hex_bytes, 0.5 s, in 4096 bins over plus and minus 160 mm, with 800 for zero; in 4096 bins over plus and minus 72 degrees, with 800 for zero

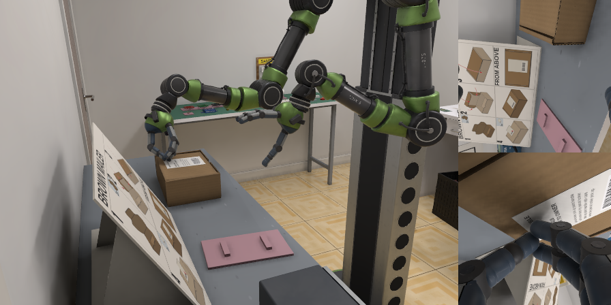R -203 349 1024, 22 74 -63, 97 -23 6, 0, tips 0 -5 144, 12 5 147, -12 4 146. L 60 286 938, -84 47 -29, 44 88 16, 126, tips 0 75 145, 12 -74 147, -12 -74 147. Base. Camera 1376, -1 32 95, 100 4 0

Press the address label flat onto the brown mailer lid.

88E94D7F8800800800FFF8008008008008008008008008008048007FF800800800000800800800800800800800800800800800800
